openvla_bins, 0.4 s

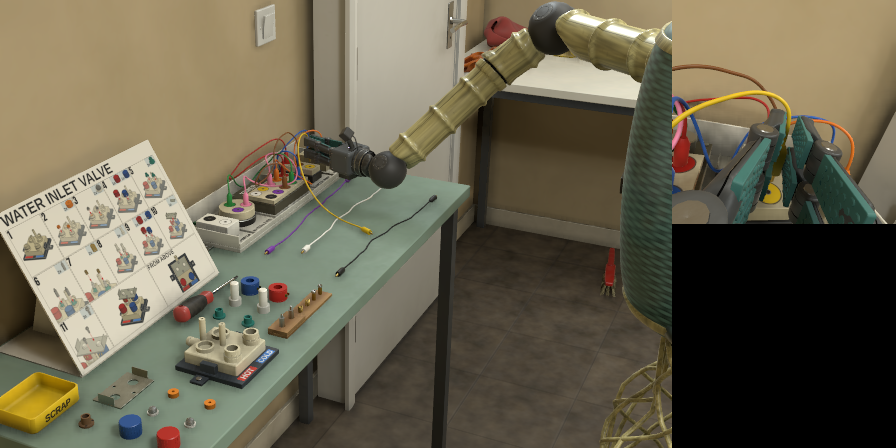R -55 -186 2389, -75 -27 60, 66 -32 68, 10. Base. Camera 906, 0 -91 -41

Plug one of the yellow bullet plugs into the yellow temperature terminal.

128 130 129 128 128 128 0 128 128 128
